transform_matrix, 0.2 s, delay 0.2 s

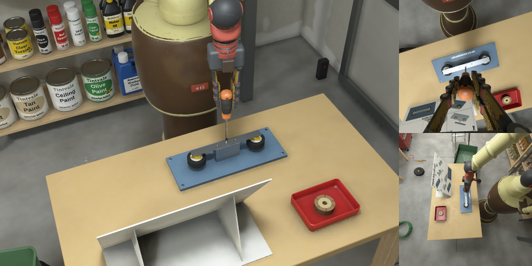R 470 7 249, 1 0 -100, 15 99 0, 30. Base. Camera 1492 -328 1166, -70 17 -70, 28 96 -4
matrix: -0.988 0.151 0.007 0.470 0.151 0.988 0.001 0.007 -0.007 0.002 -1.000 0.249; gripper: 0.030
base: 0.000 0.000 0.000

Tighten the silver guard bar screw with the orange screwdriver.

matrix: -0.707 -0.707 0.010 0.472 -0.707 0.707 0.002 0.007 -0.009 -0.006 -1.000 0.249; gripper: 0.021
